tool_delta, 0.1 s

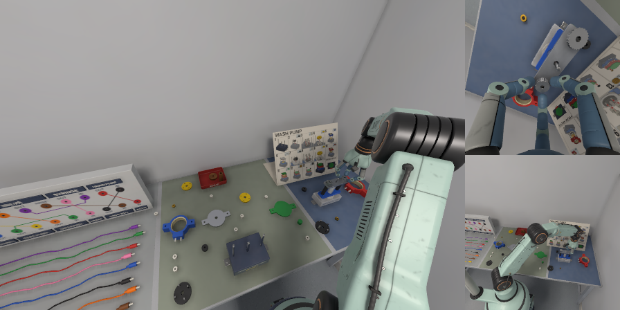R 529 540 494, 0 100 -1, -34 1 94, 30, tips 0 -23 147, 20 11 147, -20 11 146. Base. Camera 700, 0 64 77, 100 0 0

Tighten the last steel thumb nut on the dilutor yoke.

R500500503500501443500t500500500i500500500m501499500 B500500500
